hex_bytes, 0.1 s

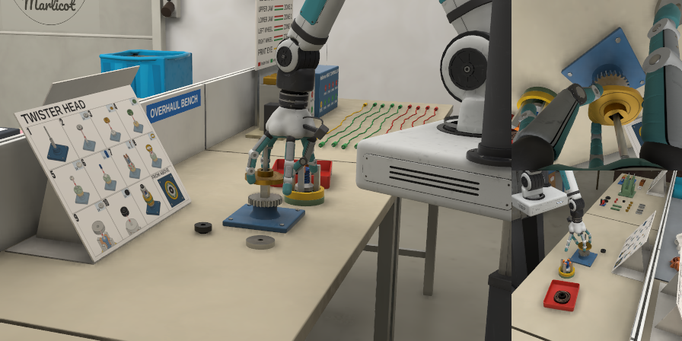R 67 390 1528, -7 100 2, -94 -7 34, 85, tips 0 0 144, 95 -31 143, 45 60 147, -45 61 147, -96 -32 142. Camera 490, 0 24 97, 100 -1 0

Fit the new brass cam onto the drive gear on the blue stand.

7FF7F085C7DB7FB8008EB800800800800800800800800800800800800800800800
